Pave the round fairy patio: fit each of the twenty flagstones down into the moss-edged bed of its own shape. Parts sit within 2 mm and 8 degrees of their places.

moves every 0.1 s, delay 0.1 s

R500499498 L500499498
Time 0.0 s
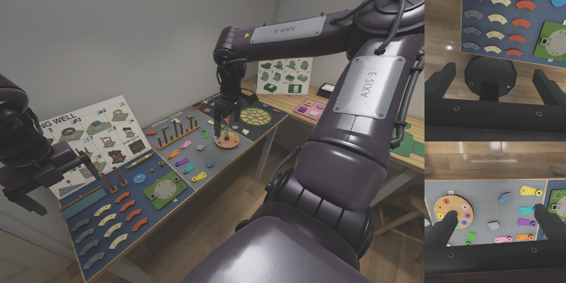C543 R519597375500600500435500424110e572509324 L417592304500600500565500576110e415513229 E451542

R500496498 L500497498
R501490498e497491502 L500491498e501492503
R501482499e498482502 L501482498e501483503
R501476498e497478502 L501476498e502479503
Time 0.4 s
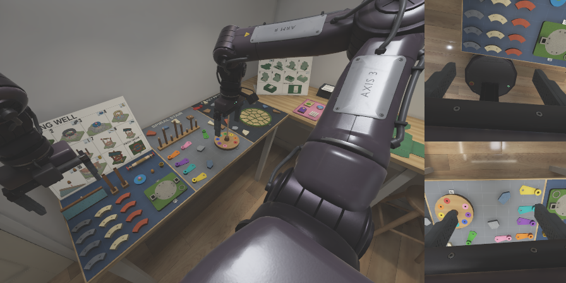C543 R519596375500600500435500424110e572510324 L418592303500600500565500576110e415514228 E451542

R501473498e496477500 L500473498e503479503
R500476498e496479501 L500476498e502480503
R500479498e497480502 L500479498e502481503
R500480498e497481502 L500481499e501482503
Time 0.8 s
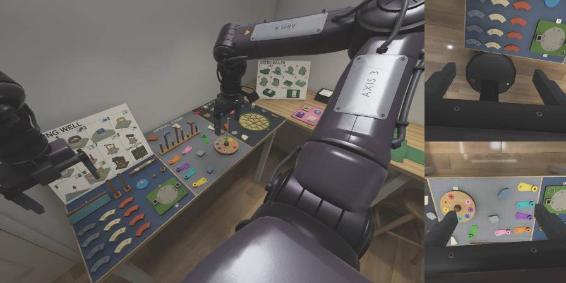C543 R519595375500600500435500424110e572509324 L417591303500600500565500576110e415513229 E451542

R500480499e497481503 L500481499e501482503
R500485498e498482504 L501486498e500483503
R500492498e498489504 L501493498e500491503
hold
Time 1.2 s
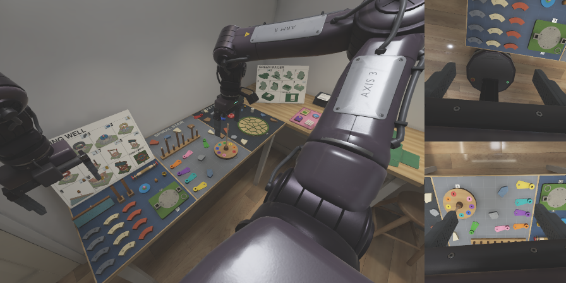C543 R519596375500600500435500424110e572510324 L418592304500600500565500576110e415514229 E451542

hold
hold
hold
L494499490e499496495
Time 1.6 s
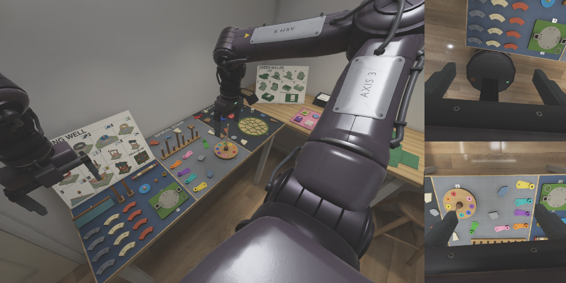C543 R519597375500600500435500424110e572509324 L418593304500600500565500576110e415513229 E451542

R501499498 L488500482e496492486
L481500473e490494479
L476501467e485498473
L472501463e484499470
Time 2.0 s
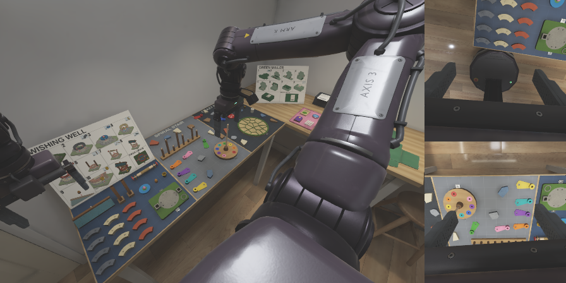C543 R519597375500600500435500424110e572509324 L411593295500600500565500576110e412511222 E451542

L471501461e485500469
L471501461e487501468
L472502461e490502469
L472502461e492502469
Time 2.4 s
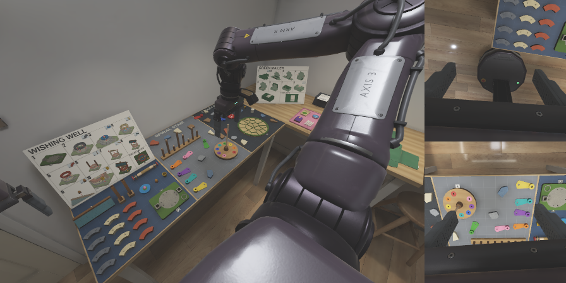C543 R519597376500600500435500424110e572509324 L398594279500600500565500576110e405510206 E451542

L471501461
L471501461
L471501462
L473501464e498503476
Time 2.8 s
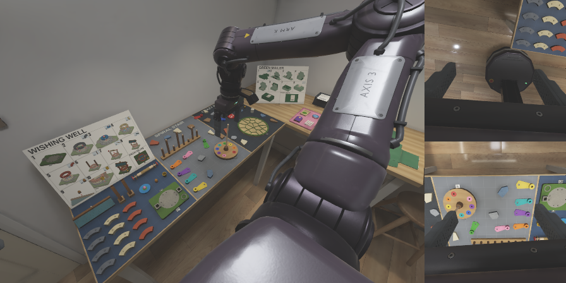C543 R519596376500600500435500424110e572509324 L385595262500600500565500576110e401512191 E451542

L476501468e500502480
L482501474e499503485
L487500482e499503491
L494500490e500501497
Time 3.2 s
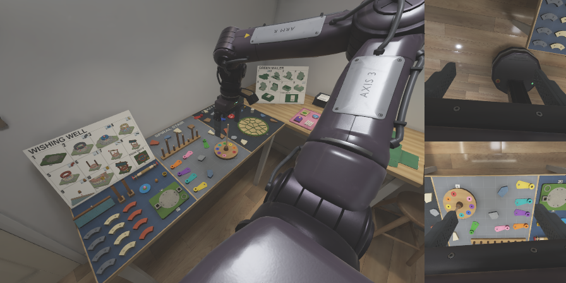C543 R519596376500600500435500424110e572509325 L376595250500600500565500576110e401514181 E451542

L499500496
hold
hold
hold
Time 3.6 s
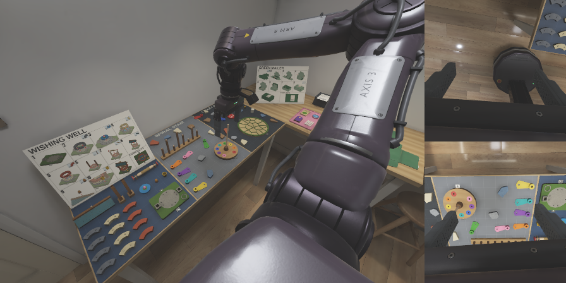C543 R519596376500600500435500424110e572509325 L375595248500600500565500576110e401514179 E451542

hold
L501499498
L501499497
hold
hold
